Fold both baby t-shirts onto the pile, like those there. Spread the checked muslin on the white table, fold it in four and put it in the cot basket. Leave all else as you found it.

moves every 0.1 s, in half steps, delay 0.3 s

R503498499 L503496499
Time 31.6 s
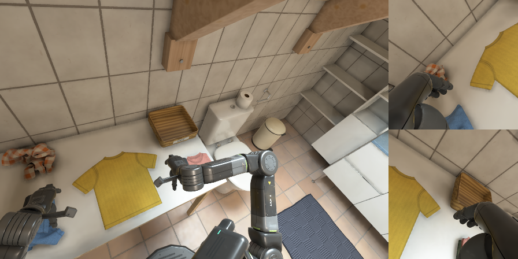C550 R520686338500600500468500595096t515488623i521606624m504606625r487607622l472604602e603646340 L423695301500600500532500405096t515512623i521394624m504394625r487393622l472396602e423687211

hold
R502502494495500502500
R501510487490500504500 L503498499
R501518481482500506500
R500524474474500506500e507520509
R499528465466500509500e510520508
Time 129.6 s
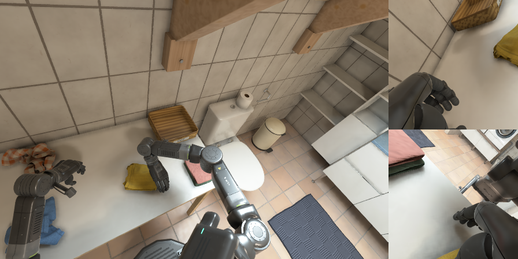C550 R512740355503600497571496430096t515484620i521604625m504606626r487607621l472603603e562676355 L424713337502600509474509404032t515477624i521430625m504430625r487429622l472427609e422702242

R508498497501472498500e488480497
R506498496501472498500
R504496500500472500500e488480497
R504500500500478500500
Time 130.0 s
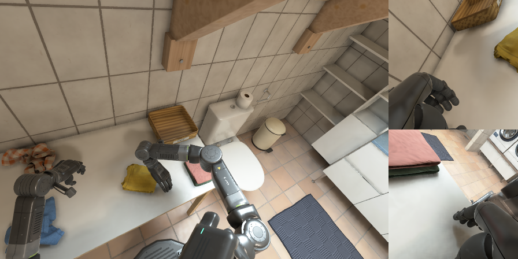C550 R514740355504600498585496447096t515484620i521604625m504606626r487607621l472603603e562675355 L424713337502600509474509404032t515477624i521430625m504430625r487429622l472427609e422702242

R504498500500488500500
hold
R503498499
hold
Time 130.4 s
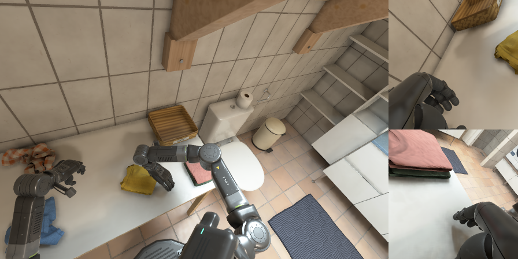C550 R515740354505600499593495464096t515484620i521604625m504606626r487607621l472603603e560671355 L424713337502600509474509404032t515477624i521430625m504430625r487429622l472427609e422702242

R503492499500504500500 Lt500501500i500499500m500499500r500499500l500499500
R503480499499508502500
R504468500499512502500t499501501 Lt500502500i500498500m500498500r500498500l500498500
R504462500502514501500t500503503
R504462502502516501500t501504503e507476503 Lt500503500i500498500m500497500r500498500l500497500
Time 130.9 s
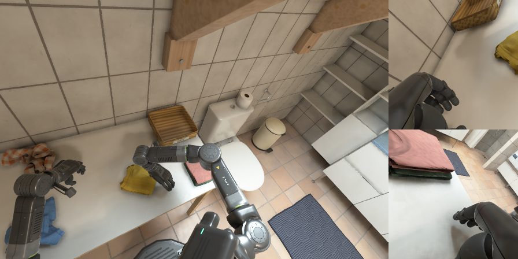C550 R515740354505600499593495465096t515484620i521604625m504606626r487607621l472603603e560671355 L424713337502600509474509404032t515477624i521429625m504430625r487429622l472427609e422702242

R504462502500516500500e504464502 Lt500502500m500498500
R504464500500516500500e500458500 Lt500503500i500497500m500497500r500497500l501497500
R504464500500516500500e503458499 Li500498500
R504470500499518502500e506468500 Lt500503500i500497500m500497500r500497500l500497500
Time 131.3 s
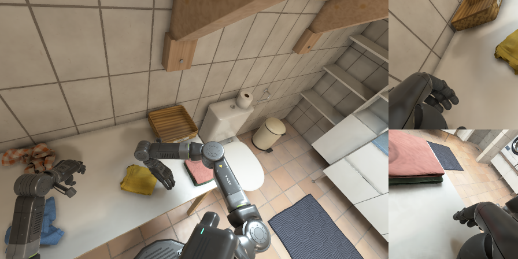C550 R515733354504600499590496456096t515487623i521604625m504606626r487607621l472603603e562667356 L424713337502600509474509404036t515479624i521427625m504427626r487427622l472425609e422702242

R506474502499520502500
R507480503500522500500t500501500i500501500m500499500r500498500l500501500 Lt500504500i500497500m500497500r500497500l500497500
R507486503500522500500
R506490500500522500500t500501500i500499500r500498500l500499500 Lt500504500i500496500m500497500r500496500l500497500
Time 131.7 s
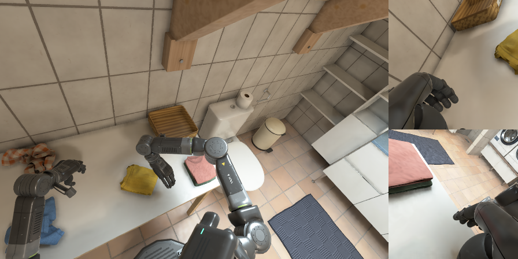C550 R515726355503600498584496445096t515488623i521604625m504606626r487607621l472603603e563659356 L424713337502600509474509404042t515482624i521425625m504424626r487424622l473422609e422702242

R506490500500524500500t500501500i500499500m500498499r500499500
R507488503500524500500t500502501i500498501m500497500r500498500l500498501 Lt500504500i500496500m500496500r500496500l500496500
R507488503500524500500l500498502
R507488503500526500500t500502501i500498501m500497500r500497500e516490503 Lt501504500i500496500m500496500r500496500
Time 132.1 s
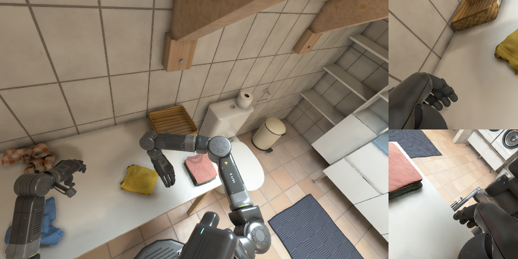C550 R516724355503600498574496433096t515489623i521604625m504606626r487605621l472603603e566658357 L424713337502600509474509404049t515485624i521421625m504421626r487421622l473419609e422702242

R508490506499528502500r500498500l500498501 Ll500498500
R508490506501528503500t500502501m500501500r500498500l500500501 Lt500503500i500497500m500497500r500497500l500497500
R508490506500528500500t500506501i500498500m500500501 Li500498500
R510490506500528500500t499502500i500501500m500497500r500497500l500502499 L504498500t500503500i500497500m500497500r500497500l501499500
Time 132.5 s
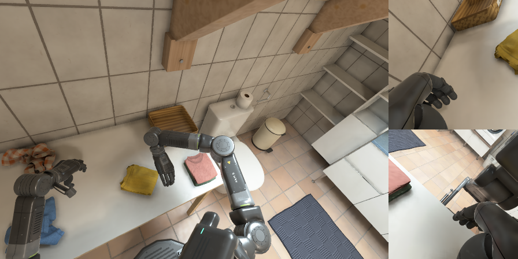C550 R517721356503600497561496421096t516491624i521602625m504603625r487603621l472601604e569657358 L424713337502600509474509404057t515489624i521417625m504417626r487417622l472415609e422702242

R510490506500530500500i500499500m501500500r500498500l500498501 L506498500
R510490506500530500500t500502501m500499500r500497500l500498501 L510498502499500502500t500503500i500497500m500497500r500497500
R510490506500530500500t500499500i500498500m500498500 L512498503
R510490506499532502500t500501500i500496500m500496500r500497500l500499501e526494505 L514500502497500501500t500503500i500498500m500497500r500498500l500496499
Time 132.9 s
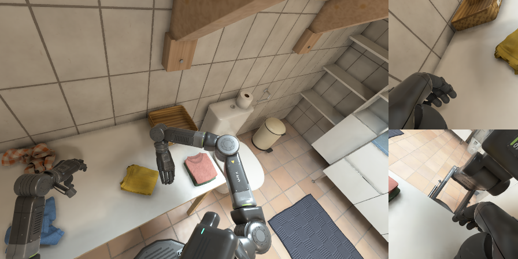C550 R518720357502600497543496410091t515495625i521600626m504601626r487601621l472600605e574657359 L424713337502600509474509404063t515492624i521414626m504414626r487413622l472412609e422702242

R511490509499532502500t500500499m500496500 L516500503
R511490509502532501500t500502500i500497500m500496500r500497500l500498501 L518500503t500503500i500498500m500497500r500498500l499496499
R511492509500532500500t500503500i500498500 L522500505500498500500
R510494506500526500500t500501500i500501500m500500499 L518502503
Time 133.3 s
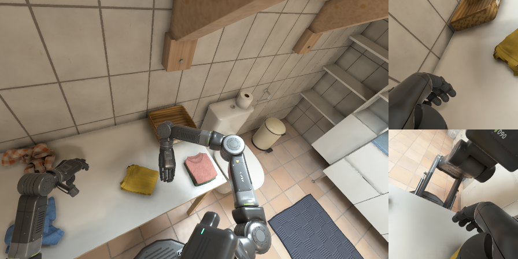C550 R520718359501600496522496403088t515495625i521598626m504599625r487597621l472597606e581656360 L426714338502600508474508404069t515495624i521411626m504411626r487410622l473411609e423703243

R506496502500514500500t500506501i500498500m500499500 L511500500
Rt500501500i500499500
Rt500502500i500499500
Rt500497499
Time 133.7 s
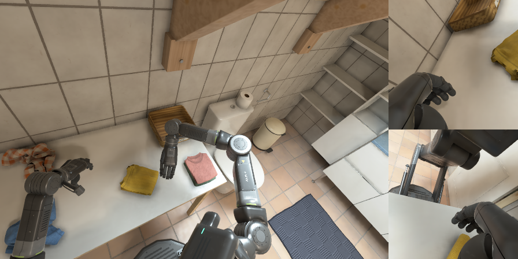C550 R522717361501600496500496400082t515498625i521595626m504595625r487595621l472595607e587656360 L429714339502600507475507404074t515498624i521409626m504408626r487409622l472407608e423703244

Rt500499500m500499500
R504498500500502500500t500499500m500498500r500499500l500499500 L504498500t500501500i500498500m500499500r501498500l500499499
R507496505500514500500t500501500i500501500m500499500 L512500503
R510494508499526502500t500506500i500498500m500499500r500497500l500499501e529494499 L524502506497500501500t500503500i500497500m500498500r500497499l500497499
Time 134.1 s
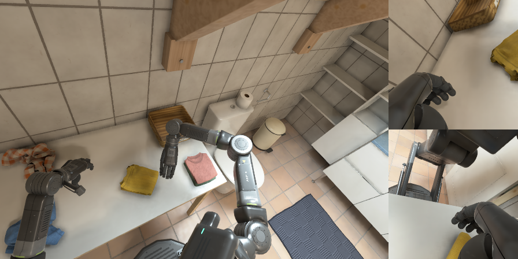C550 R522717361501600497498497400080t515499625i521594626m504594625r487595621l472595607e588656360 L430715339502600507475507404074t515498624i521409626m504408626r487409622l472407608e423704244

R512492512501534503500t500502500m500498500r500498500 L530502506t500502500l501500500
R512492512500536500500t500502500m500497500r500497500l500498501 L534502508t500503500i500498500m501497500r500497500l501500500
R512494512500536500500t500501500i500497500 L534502508r500498500l500499499
R512494512500536500500m500497500r500497500l500497501 L534504508t500502500i500497500m500497500r500498500l500497499
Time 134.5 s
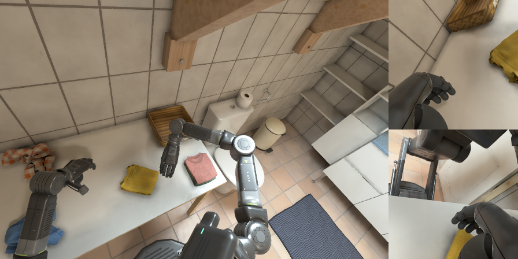C550 R523716362500600496486496401076t515502625i521594626m504593625r488593621l472594607e591655360 L432715340501600506475506403078t515500624i521407626m503407626r488406622l472405607e424704245

R514494513500538500500t500502500e542492494 L536504508498498499500l500498500
R514494513500538500500i500497500m500497500r500497500l500498501 L539506510t500502500i500497500m500498500r500498500l500499500
R514494513502538501500t500502500 L540504508499500502500l500498499
R512494512502538501500i500497500m500497500r500498500l500498501 L542506509499500502500t500502500i499498500m500498500r500497500l500497499
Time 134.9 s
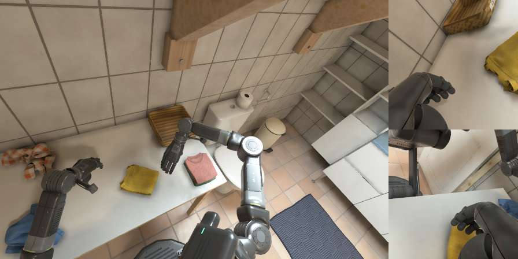C550 R525715365499600497461497408072t515503625i521591626m504590625r488590621l472591608e599655360 L439716341501600506475506403084t515502624i521404626m504404626r487404621l472403606e425705247

R512494512500538500500t500502500i500497500 L542504509
R513494514500536500500m500498500r500498500l500497500 L541506511t500502500i500498500m500497500r500498500l500498499
R513496514499536502500t500502500i500498500r500498500e540492487 L542506509i500499500
R513496514499538502500i500497500m500498500r500497500l500498500 L544506510498500499500t500502500i500499500m500498500r500498500l500498499
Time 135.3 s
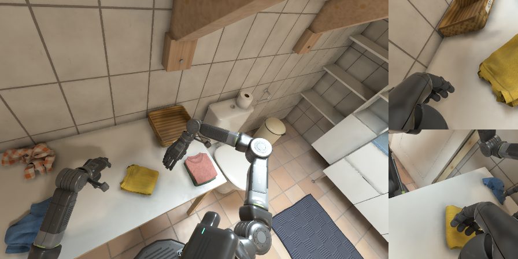C550 R528714368498600498437497422067t515505625i521587626m504586625r488587621l472589609e608654358 L447718344501600505476505403088t515505624i521401626m504402626r487401622l472402605e428707250

R512494512500538500500t500502500m500498500 L544506510i500499500
R514494513500538500500i500497500m500497500r500497500l500498500 L542506509t500502500i500498500m500498500r500498500l500498499
R513496514502538501500t500502500 L542506509499500502500
R513496514502536501500i500498500m500497500r500498500l500498500 L542506509t501502500i500499500m500498500r500498500
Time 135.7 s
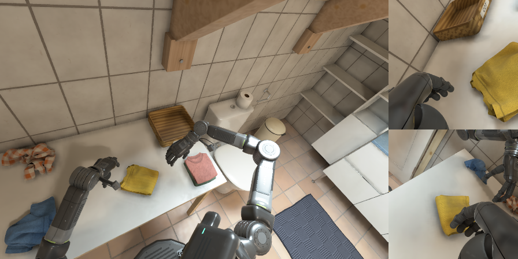C550 R531714371497600498419496442062t515507625i521584626m504585625r488585621l472586609e616652356 L456720346501600504476504403093t515507624i521399626m504399626r487399622l472399604e431708254

R512496514500536500500t500503500e526488485 L541506511500498500500
R512496514500536500500i500498500m500498500r500498500l500498500 L540506508t500502500i500498500m500498500r500498500l500499499
R512496514500536500500 L538506507
R512496512500536500500t500503500i501498500m500498500r500498500l500498500 L538504507i500499500m500498500r500498500l500498499
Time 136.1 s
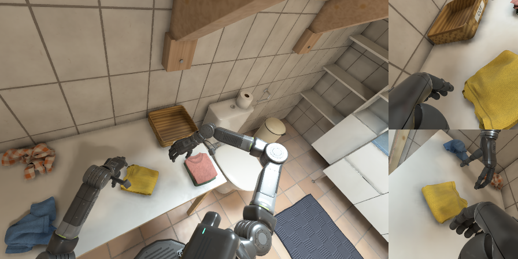C550 R533713375497600499406496466058t515509625i521582626m504581626r488582621l472584609e623652353 L465721348500600503476503403096t515509624i521398625m504397626r487397622l472398604e434710259

R512498512501534498500r500498500 L536504508
R511496511503534499500t500504500i500498500m500498500r500498500l500498500 L534504508498500499500t500501499i500498499
R511496511502534501500t500499500i500499500m500499500e520502489 L532506507t500501500m500499500r500499500
R511496511500532500500t500504499i500496499m500498499r500498500l500498500e516508492 L530504506499500502500
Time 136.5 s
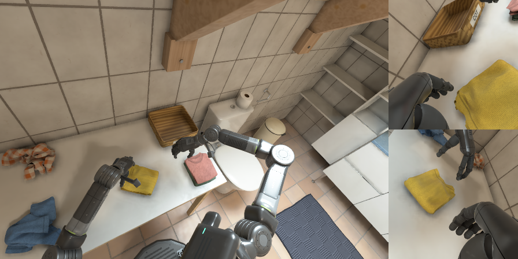C550 R536713378496600499400496492053t515512625i521580626m504579626r488580621l472582609e628650350 L473723351500600503477503403096t515510623i521397625m504395626r487395622l473399604e438711262

R511498511500532500500t500502500i500498500m500499500e516508492 L528502505t500501500i500498500l500499499
R510496513500530500500i500498500m500499500e514508493 L526502505i500499500
R506496507502518501500t500506499i500497500m500498500e508510497 L514500502
Rt500501500i500501500m500499500 Ll499498499
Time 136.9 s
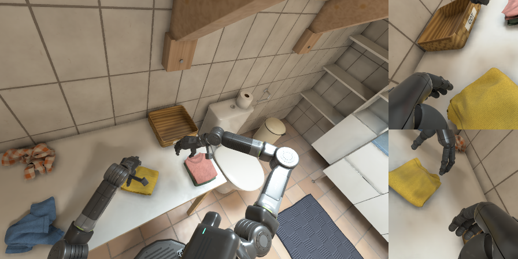C550 R538713381497600500401497515048t515515625i521577625m504578625r488578621l472580609e632650348 L480724353500600502477502403096t515512623i521395624m504394626r487394622l472396603e441712266

Ri500501500 L499496497
Rm500501500
hold
hold
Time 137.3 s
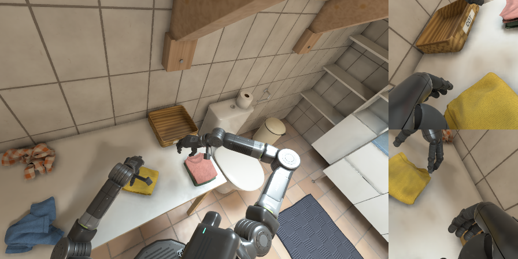C550 R539713383496600501404496526043t515518624i521576626m504576625r488578621l472579609e635651347 L482724353500600502477502403096t515512623i521394624m504394626r487393622l472398603e443713268

L499498497
L497498497
R499498497
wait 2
Le489488500
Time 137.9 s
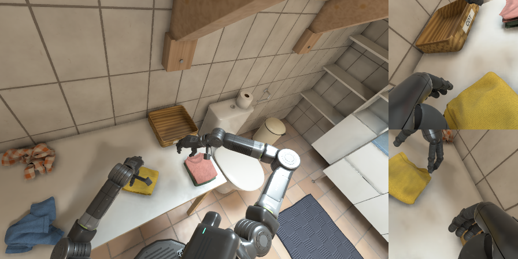C550 R539713383496600501403496526045t515517625i521576626m504577625r488578621l472579609e635651347 L482725353500600502477502403096t515512623i521394624m504394626r487393622l472396602e443713268

Le468466498
Le455448498
L499498497e455440498
Le460436498
R501496498500502500500 Le463434500
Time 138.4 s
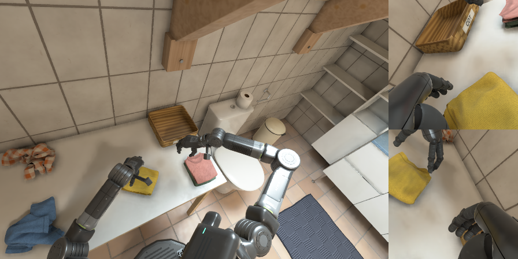C550 R539713383496600501403496526045t515517625i521576626m504577625r488578621l472579609e634651347 L482725353499600502477502403096t515512623i521394624m504394626r487393622l472396602e440710268

Le468434499
Le471436501
Le482454501
hold
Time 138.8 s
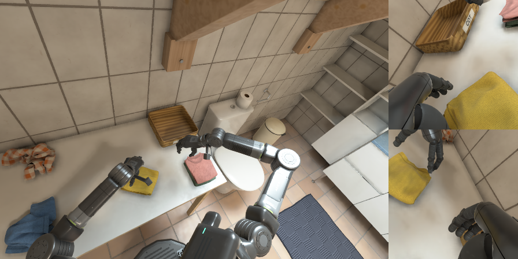C550 R539713383496600501404496526045t515517625i521576626m504577625r488578621l472579609e635651347 L482725353499600502477502403096t515512623i521394624m504394626r487393622l472396602e431697267

hold
hold
L503504497r500501500
R499498497 L510510498500498500500t500498501i500502501m500502500r500502500l500501501
